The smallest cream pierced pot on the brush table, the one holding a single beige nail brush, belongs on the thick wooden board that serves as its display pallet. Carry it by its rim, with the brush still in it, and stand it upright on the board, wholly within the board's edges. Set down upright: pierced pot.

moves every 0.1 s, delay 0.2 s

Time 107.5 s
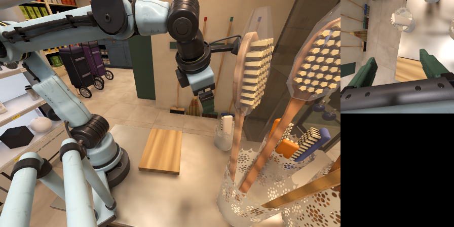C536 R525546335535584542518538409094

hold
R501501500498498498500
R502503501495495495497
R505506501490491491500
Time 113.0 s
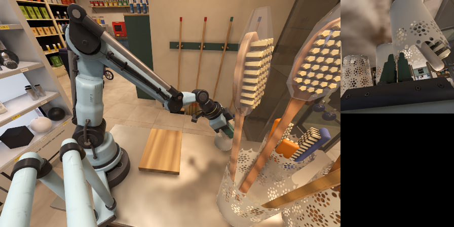C536 R564592341568572491521493598009

R500492500
R499484499
R495472500500498500500
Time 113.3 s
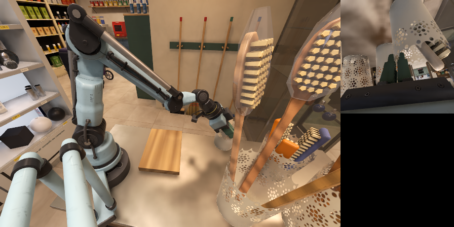C536 R564592341568573491521493598009

R488464500500495500500
R477466500501490500500
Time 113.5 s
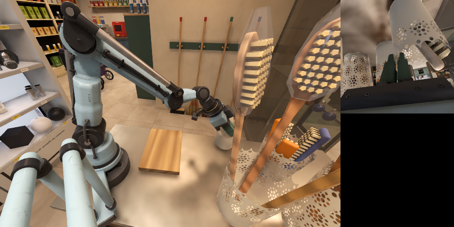C536 R563588341568573490521493598009

R468474500501484499500
R465485500501481499500
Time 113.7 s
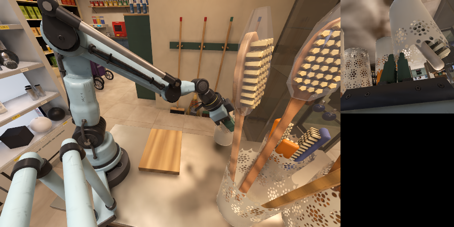C536 R561581341568573493516494598009

R467493500500480499500
R470498500500480500500
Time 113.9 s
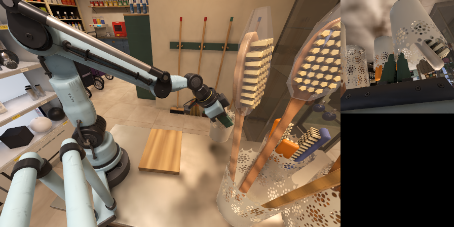C536 R554577341568573502504493600008

R472500501500480500500
R472500501501481500500
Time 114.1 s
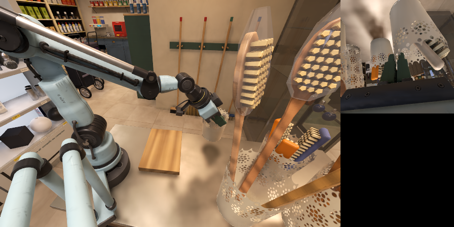C536 R547576341567573511490493599008

R473499501501481499500
R473499501500480500500
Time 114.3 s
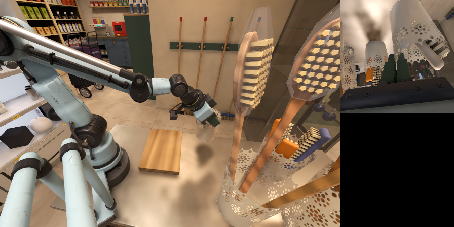C536 R541576341565573521477493597008

R473499501500480500500
R472500501500480500500
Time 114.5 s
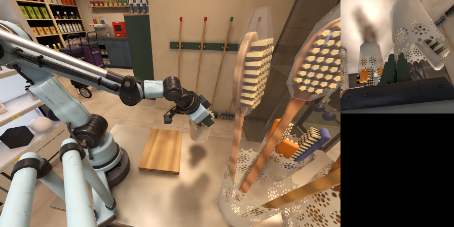C536 R537576341563573527467493594008

R472500501501480500500
R470500500501480500500
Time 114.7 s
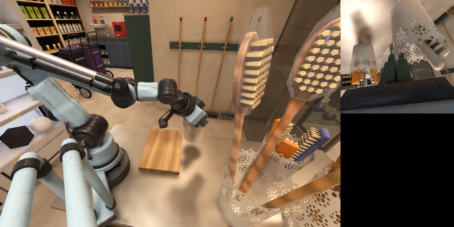C536 R530576341557573538451493587008

R469499500501480500500
R467500500500480500500
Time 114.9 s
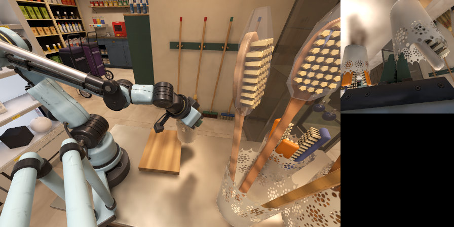C536 R525576342551573545440493579008

R465503500500480500500
R465506499500483500500
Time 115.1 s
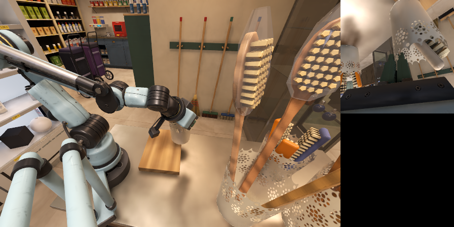C536 R518576341545573552429493570008

R469509498501486500500
R479512499501492501500
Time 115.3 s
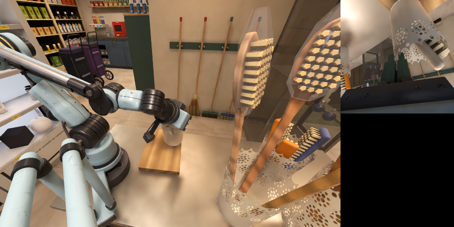C536 R513576341539573556422494563008

R489513499500496501500
R496508499
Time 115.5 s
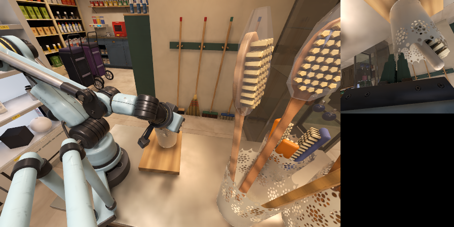C536 R505579341533572561415494553008

hold
hold
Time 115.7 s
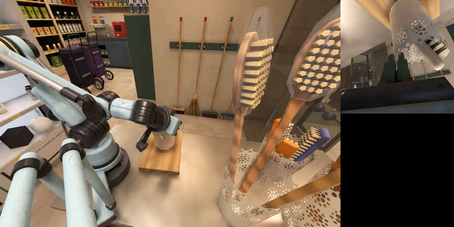C536 R504581341532573561415494552008

R500499500501500501500
hold
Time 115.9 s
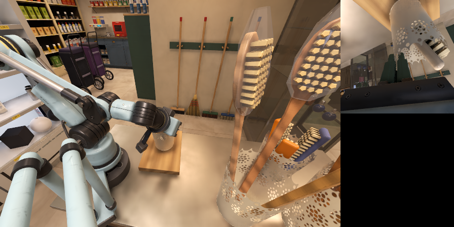C536 R504582341531573561414494551008

hold
R499501500
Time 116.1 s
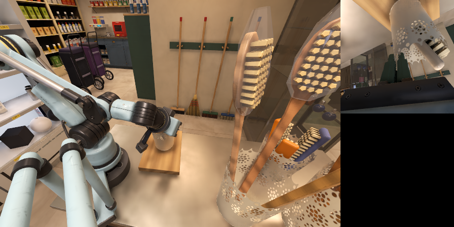C536 R504582341531573561414493551008

R499503500500500502500
R499504500
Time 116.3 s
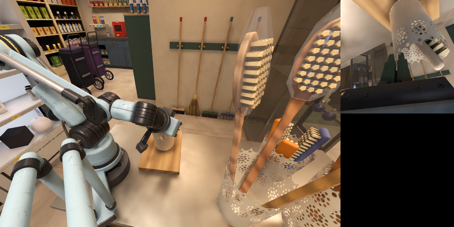C536 R504582341531573561414493551008

R500504500499500502500
R500505499499500502500
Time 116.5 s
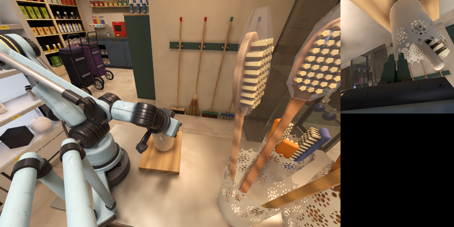C536 R504583341530573561415493551008

R500505499499500502500
R499504500500500502500
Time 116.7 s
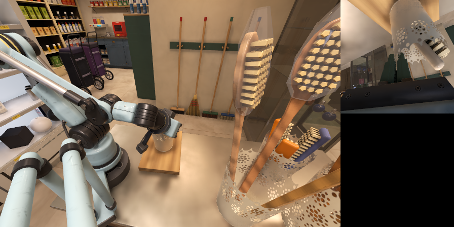C536 R504584341530574560415492551008

R499504500499500502500
hold
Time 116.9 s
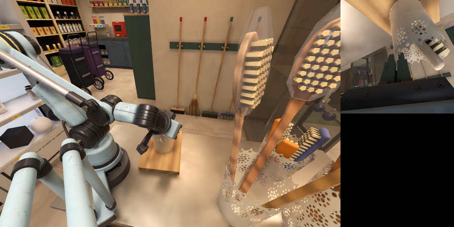C536 R504585341529575560415492551008

R500501500500500501500
hold
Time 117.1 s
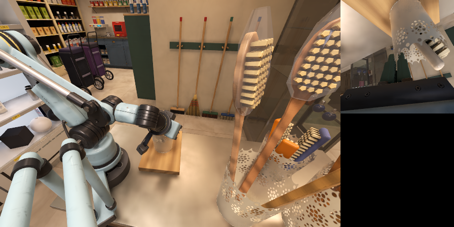C536 R504586341528575559415491551008

hold
hold
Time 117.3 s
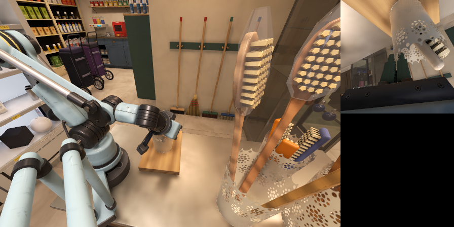C536 R504586341528575559415491552008

R500499500
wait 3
R500500500500500500524
hold
hold
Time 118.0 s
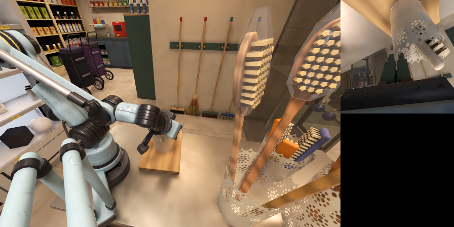C536 R504586341528576559415491552008

hold
hold
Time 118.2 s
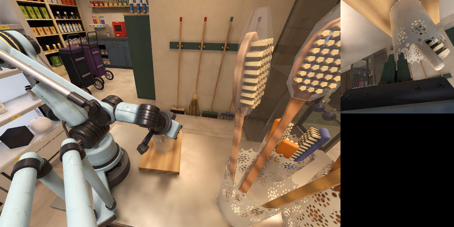C536 R504586341528576559415491551015

hold
R499497499
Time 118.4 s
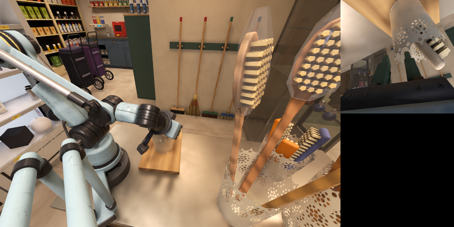C536 R504586341528576559415491552032

R498491497
R496480494
R495467490
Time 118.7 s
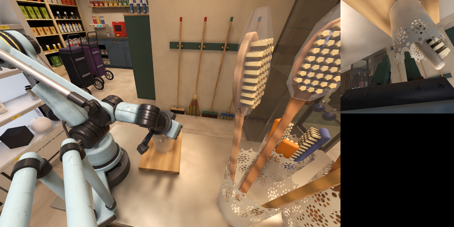C536 R504585341528576559415491552032

R494457488
R495452488
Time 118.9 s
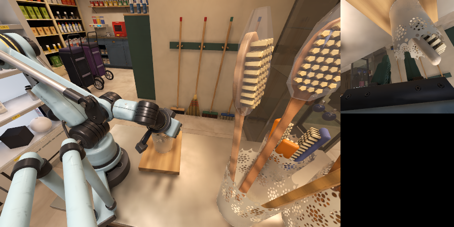C536 R503583340528576559415491552032

R495455491
R497466494
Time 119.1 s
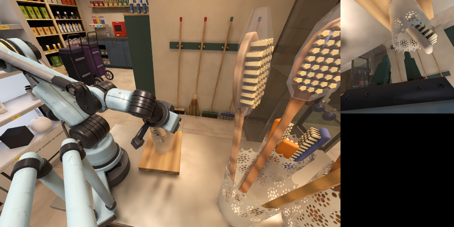C536 R502574337528576559415491552032

R498479496
R499490498
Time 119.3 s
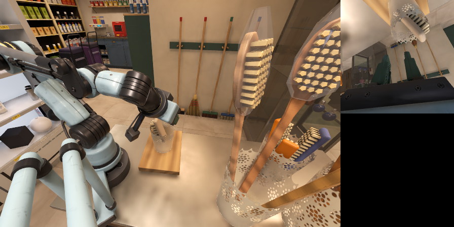C536 R501566335528576559415491552032

hold
hold
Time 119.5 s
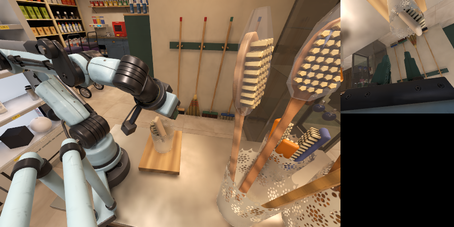C536 R500560334528576559415491552032

hold
hold
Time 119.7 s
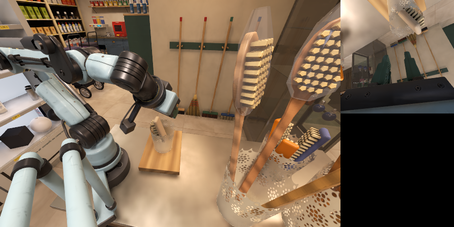C536 R500559334528576559415491552032

hold
hold
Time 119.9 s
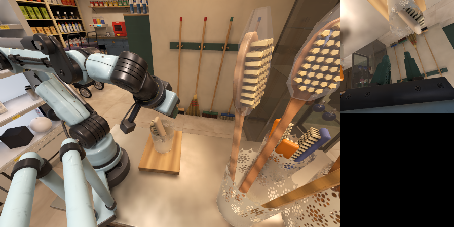C536 R500559334528576559415491552032

hold
hold
